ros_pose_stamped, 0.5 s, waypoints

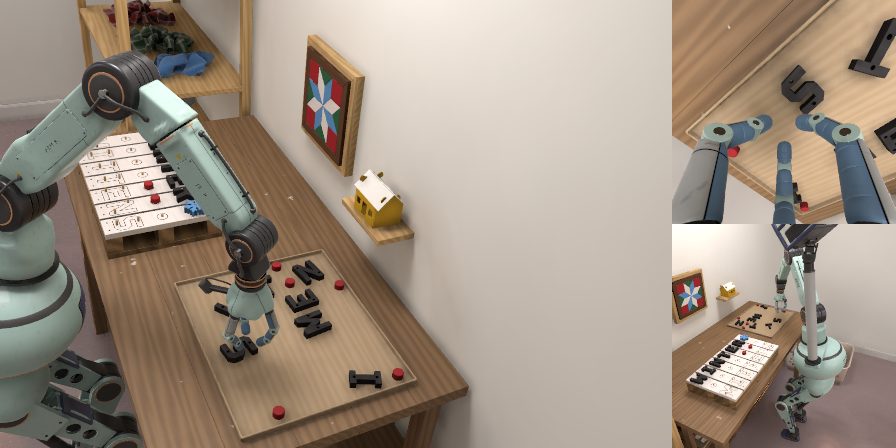R 326 -356 88, 0 2 -100, 93 36 1, 32, tips 0 -24 147, 21 12 147, -20 12 146. Base. Camera -41 -1250 1077, 42 70 -58, 88 -46 9
pose: {position: {x: 0.3261, y: -0.3555, z: 0.0876}, orientation: {x: -0.565, y: -0.825, z: -0.007, w: 0.005}}
gripper: {position: 0.0316}
thumb: {thumb_x: 0.0000, thumb_y: -0.0239, thumb_z: 0.1467}
index: {index_x: 0.0206, index_y: 0.0119, index_z: 0.1469}
middle: {middle_x: -0.0203, middle_y: 0.0123, middle_z: 0.1464}
base: {forward: 0.0000, left: 0.0000, turn_left: 0.000}

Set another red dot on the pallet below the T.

pose: {position: {x: 0.3359, y: -0.4946, z: 0.0522}, orientation: {x: -0.561, y: -0.828, z: -0.004, w: 0.000}}
gripper: {position: 0.0312}
thumb: {thumb_x: 0.0000, thumb_y: -0.0240, thumb_z: 0.1467}
index: {index_x: 0.0201, index_y: 0.0120, index_z: 0.1467}
middle: {middle_x: -0.0203, middle_y: 0.0124, middle_z: 0.1463}
